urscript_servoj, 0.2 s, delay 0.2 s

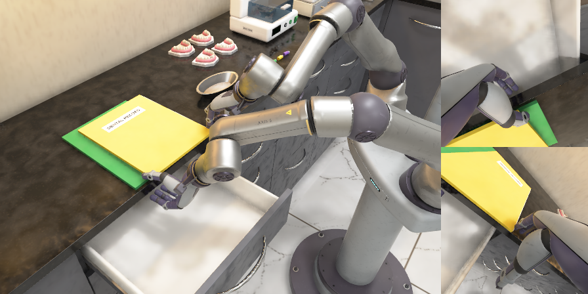R joints -37 52 77 -52 75 103, 577 -18 945, -13 -2 -99, 68 -73 -7, 106, tips 16 -12 136, 28 114 138, 5 116 138, -18 116 134. L joints -8 57 59 3 31 145, 785 124 906, 80 -57 -20, 17 -11 98, 55, tips 23 -16 137, 26 -87 138, 5 -88 138, -15 -89 134. Camera 699 764 1592, -10 -74 -66, -99 13 0
servoj([-0.6457, 0.9122, 1.3498, -0.8995, 1.3106, 1.8045]) # right
rq_move(0) # right
set_thumb([0.016, -0.012, 0.136]) # right
set_index([0.028, 0.114, 0.138]) # right
set_middle([0.005, 0.116, 0.138]) # right
set_ring([-0.018, 0.116, 0.134]) # right
servoj([-0.1392, 0.9867, 1.0322, 0.0539, 0.5430, 2.5250]) # left
rq_move(122) # left
set_thumb([0.023, -0.016, 0.137]) # left
set_index([0.026, -0.087, 0.138]) # left
set_middle([0.005, -0.088, 0.138]) # left
set_ring([-0.015, -0.089, 0.134]) # left

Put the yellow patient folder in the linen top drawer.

servoj([-0.6890, 0.8917, 1.4325, -0.8967, 1.2844, 1.8660]) # right
set_index([0.028, 0.116, 0.137]) # right
servoj([-0.1052, 0.9320, 1.1438, 0.0946, 0.4909, 2.4492]) # left
set_thumb([0.008, -0.016, 0.136]) # left
set_ring([-0.015, -0.088, 0.134]) # left
